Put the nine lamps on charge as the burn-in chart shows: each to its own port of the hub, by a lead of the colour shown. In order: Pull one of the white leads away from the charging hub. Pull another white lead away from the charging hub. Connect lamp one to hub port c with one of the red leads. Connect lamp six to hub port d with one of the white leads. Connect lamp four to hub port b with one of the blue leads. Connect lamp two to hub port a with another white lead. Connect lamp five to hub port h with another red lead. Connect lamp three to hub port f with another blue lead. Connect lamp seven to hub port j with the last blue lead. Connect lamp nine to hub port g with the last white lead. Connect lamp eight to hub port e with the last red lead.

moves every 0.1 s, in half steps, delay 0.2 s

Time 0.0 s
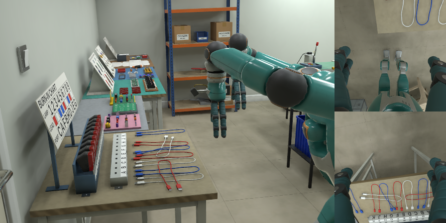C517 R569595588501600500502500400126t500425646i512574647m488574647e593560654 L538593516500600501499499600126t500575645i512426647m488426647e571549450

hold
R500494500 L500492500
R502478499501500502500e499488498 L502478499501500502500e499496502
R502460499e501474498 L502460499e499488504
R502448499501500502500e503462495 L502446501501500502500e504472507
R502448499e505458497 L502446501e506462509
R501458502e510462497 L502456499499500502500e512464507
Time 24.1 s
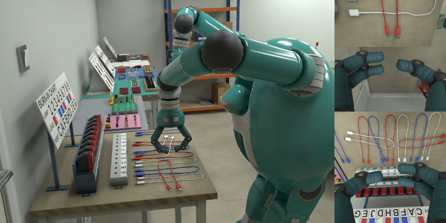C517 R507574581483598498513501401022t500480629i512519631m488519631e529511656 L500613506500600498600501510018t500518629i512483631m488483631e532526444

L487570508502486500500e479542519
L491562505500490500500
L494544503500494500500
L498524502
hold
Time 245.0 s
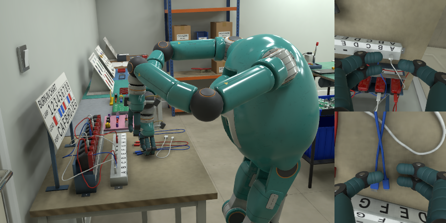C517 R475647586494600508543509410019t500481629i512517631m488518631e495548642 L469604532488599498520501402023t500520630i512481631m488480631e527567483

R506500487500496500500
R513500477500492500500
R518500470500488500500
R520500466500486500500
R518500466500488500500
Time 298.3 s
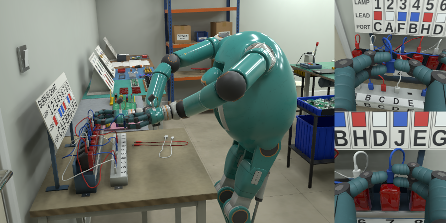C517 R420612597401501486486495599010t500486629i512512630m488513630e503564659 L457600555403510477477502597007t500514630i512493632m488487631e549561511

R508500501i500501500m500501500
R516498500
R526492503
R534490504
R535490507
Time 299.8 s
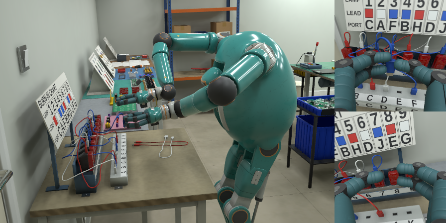C517 R443599617402516486489518598019t500481630i512517631m488518630e493540678 L455602564403510477477502597007t500514630i512493632m488487631e543565515

R522484559452518469500 L490512547
R520486561440522464500 L489514549
R518488565429532460500 L489516549e462512541
R515488567421542457500 L489514551e458502545
R515486567419552455500e514510593 L487514549e464508546
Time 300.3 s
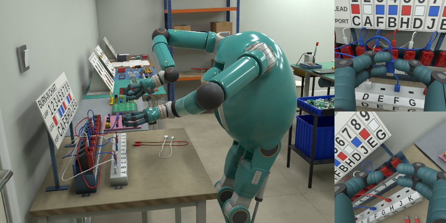C517 R450595633408539489515559580019t500481630i512517631m488518630e491536701 L452606577403510477477502597007t500514630i512493632m488487631e534571524

R516488565419560455500e519512585 L488518547
R516488561421566457500e521516573 L488516547
R516492559427572458500e520516563 L488518547
R517492553437572461500e516514547 L488518543
R518490547444572466500e515510536 L489516541
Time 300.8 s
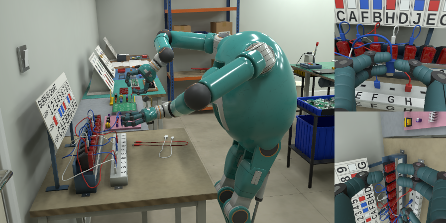C517 R455592649424565494565576508019t500481630i512518631m488518630e496540726 L449609589403510477477502597007t500514630i512493632m488487631e525575536

R521494539452572469500e513508526 L489516537
R524496535457572472500e510506519 L490516533
R526498534461574473500 L490520527
R526498534465576473500 L489520525
R528494532469580476500 L487518524
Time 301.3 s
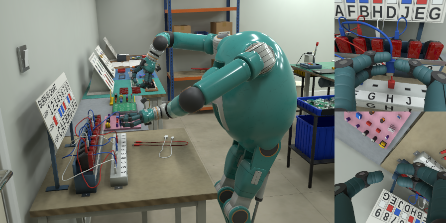C517 R462591663449586501555533424019t500481630i512518631m488518630e500542736 L446615601403510477477502597007t500514630i512493632m488487631e520580546

R528496530473580478500 L487524522
R529496528477576479500 L485528518
R527498526482572482500 L483528518502498500500
R523500521488566484500 L484528516
R520500519490558487500e503494506 L486526514
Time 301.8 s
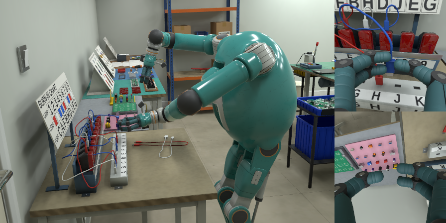C517 R470589671472596506490503401019t500481630i512518631m488518630e501544740 L442621606403510476476502597007t500514630i512493632m488487631e519584554

R516498514493546489500e505490507 L489520511500498500500
R513498510497532492500e504486503 L493516509
R508498503499516496500e502488500 L496506503502500500500
R502502500
hold
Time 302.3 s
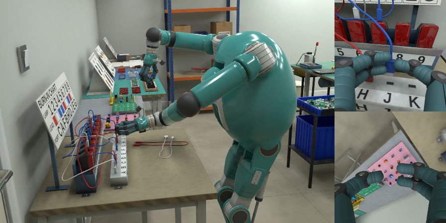C517 R475589676485598510449501414019t500481630i512518631m488518630e503542742 L439626610404510475475501597007t500514630i512493632m488487631e518588561

hold
hold
hold
R500500500500502500500 L500506502500498498500
L500514502
L500516502498498500500
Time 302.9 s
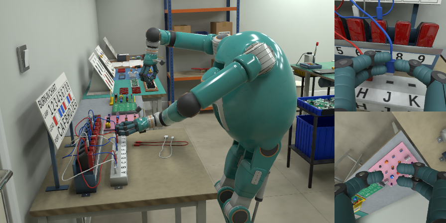C517 R475589676485598510448500415019t500481630i512518631m488518630e503542742 L439627610404510475475501597007t500514630i512493632m488487631e518589561

L500516500498498500500
L500514500
L500512500
L500508500
L502508500t500488492i500511493m500511494
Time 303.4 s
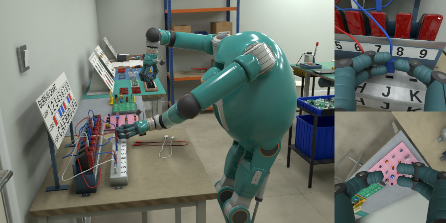C517 R475589676485598510447500415019t500481630i512518631m488518630e503542742 L438630610404511473473502596007t500514630i512493632m488487631e519591563

Lt500487492m500512494
Lt500485491i500513492m500513493
Lt500485490i500513491
Lm500514492
L500508500
L500504500
L500500502
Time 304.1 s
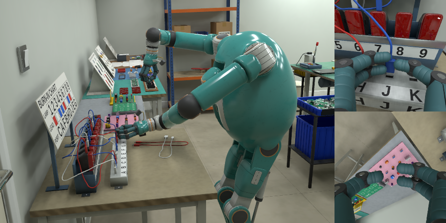C517 R476589676485598510447501415019t500481630i512518631m488518630e503542742 L438631610404510473473501596007t500514630i512493632m488487631e519591563

L502498500
L504498501
Lt500486491i500512492m500513493
L502502500t500488492i500511493m500511494
L500504500t500488493
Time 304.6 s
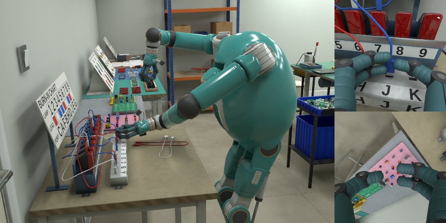C517 R475589676485598510447501415019t500481630i512518631m488518630e503542742 L439631610404511473474502596007t500514630i512493632m488487631e519591563

L500506500m500510495
Li500510493
Li500511493m500511494
Lt500487491i500512492m500512493
Lt500485490i500513491m500513492
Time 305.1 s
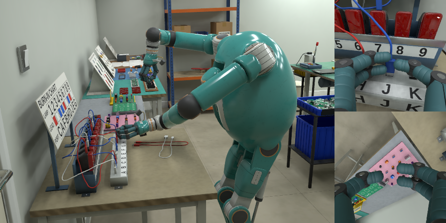C517 R475589676485598510447500415019t500481630i512518631m488518630e503542742 L439631610404511473473502596007t500514630i512493632m488487631e519591563

Li500514491m500514492
L500504500500504500500
L500506498500506500500
L502508500500502500500
L502510500500494502500
L500512500500490500500
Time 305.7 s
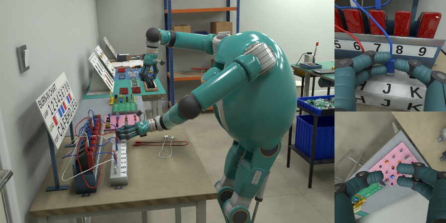C517 R475589676485598510447500415019t500481630i512518631m488518630e503542742 L439631610404511476476502597007t500514630i512493632m488487631e519591562

L500512500501492496500
L500514500501498494500
L500518500501506494500
L500518500500510498500
L500516500500510500500
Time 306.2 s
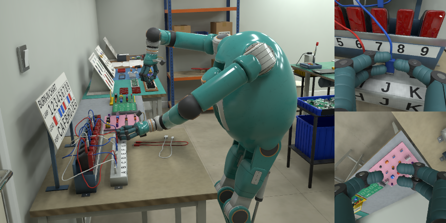C517 R476589676485598510447500415019t500481630i512518631m488518630e503542742 L439632610405511471471501596007t500514630i512493633m488487632e519592565

L500514500500502500500
L500514500500494500500
hold
hold
hold
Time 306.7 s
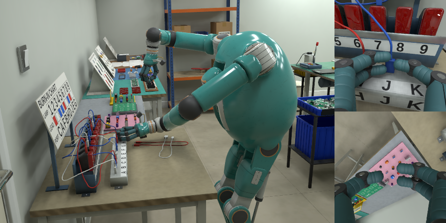C517 R476589676485598510447500415019t500481630i512518631m488518630e503542742 L439633610404510473473501596007t500514630i512493633m488487632e520593564

L500508500t500486491i500512491m500512493
L500502502t500494495i500502495m500505496
L500500502t500503499i500492497m500497498
L504498503t500507500i500488498m500494499
L510496503t500508501i500488500m500494499
L516494504i500493501m500495501
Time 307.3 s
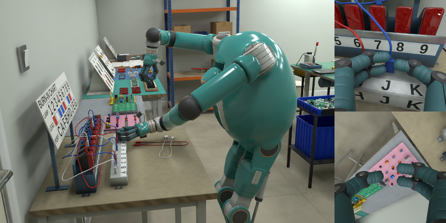C517 R475589676485598510447501415019t500481630i512518631m488518630e502542742 L439633610404511473473501596008t500514629i512491630m488486631e519593564

L531490508t500501500i500498501m500498501
L543484512
L543472514503500496500
L541458513505500493500
L539444513510498489500
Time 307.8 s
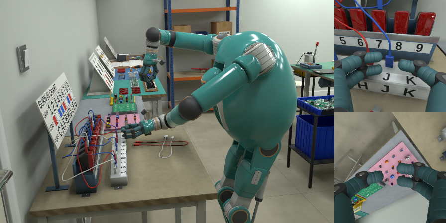C517 R475589676485598510447500415019t500481630i512518631m488518630e503542742 L446630612404511474473501596023t500521630i512481631m488480631e520592562

L536434515514498484500e484460486
L536436517519498480500e475440491
L534444515521498479500e472434496
L536456519525496475500e476440499
L536466521532492470500e480446501
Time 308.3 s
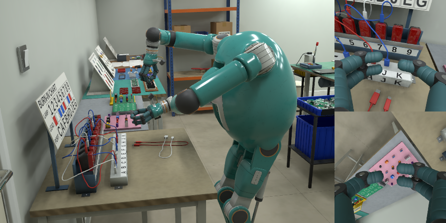C517 R475589676485598510447500415019t500481630i512518631m488518630e503542742 L456617616406523475473495596023t500520630i512481631m488480631e516583558

L533468523541486463500e484442502
L533470523546480456500e486438498
R502504502498504500500 L533474525551476452500e488434496
R506508503496510499500 L535480525549472450500e493460495
R509510505496518499500 L534484521545468451500e497478496
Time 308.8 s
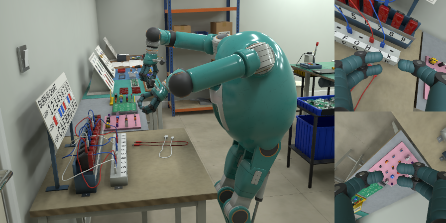C517 R475589676485598510447500415019t500481630i512518631m488518630e503542742 L467606622422560482459473587023t500520630i512481631m488480631e511566558

R513512510494526499500 L534492519540466455500e501486494
R519514513492534499500 L534502517536466458500
R522520515492540497500 L537518513530466460500
R524524517493544495500 L537536513525466461500
R524522517493548495500 L535544511523464463500
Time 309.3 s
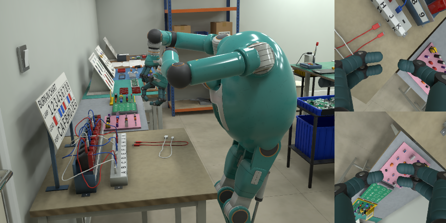C517 R478591677487599508434497425019t500481630i512518631m488518630e505543745 L476603628455589495426466559023t500520630i512481631m488480631e511560557

R526522518492548497500 L535552509519466466500
R526524520492550497500 L533556508516470470500
R526524520493550495500 L527556510511478477500
R524522517495548493500 L519554507506484485500
R522520515495542495500 L518556504504488488500
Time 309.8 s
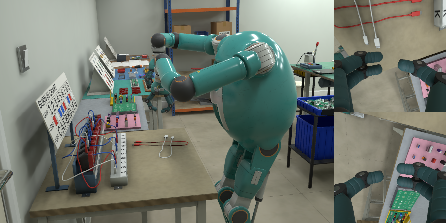C517 R486598683493600505406495465019t500481630i512518631m488518630e510546752 L488616631491599508403489522023t500520630i512481631m488480631e514573556

R519518513497536496500 L516558504503492490500
R517514512497532496500 L512552504503494494500
R513512510498524498500 L508540501501496496500
R507506505500512498500 L504522501500498498500
hold
